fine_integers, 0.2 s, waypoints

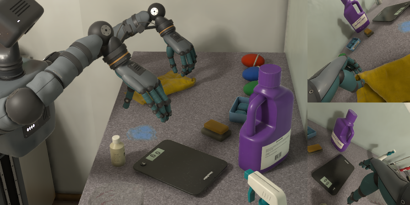R 463 27 214, 0 0 -100, 100 0 0, 96, tips 15 -12 123, 21 106 124, 4 106 125, -13 107 122, -28 104 102. L 337 518 66, 6 -1 -100, -94 32 -6, 25, tips 15 -27 124, 21 -67 125, 4 -67 126, -12 -67 122, -27 -69 109. Camera 994 -954 879, -40 77 -50, 90 44 -5
46259,2666,21402,-22194,-22222,58,9600,1492,-1201,12307,2112,10563,12425,394,10631,12533,-1256,10666,12163,-2816,10434,10224,33746,51845,6625,-18030,25194,-732,2471,1548,-2691,12393,2105,-6662,12537,395,-6662,12551,-1243,-6711,12191,-2729,-6890,10894

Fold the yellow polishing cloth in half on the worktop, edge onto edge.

46208,2687,21430,-22197,-22227,26,9600,1492,-1200,12307,2113,10562,12425,393,10631,12533,-1256,10666,12164,-2816,10434,10224,29129,49723,7055,-16889,26164,-538,2539,1541,-2670,12395,2132,-6669,12508,397,-6678,12557,-1241,-6715,12188,-2759,-6845,10932
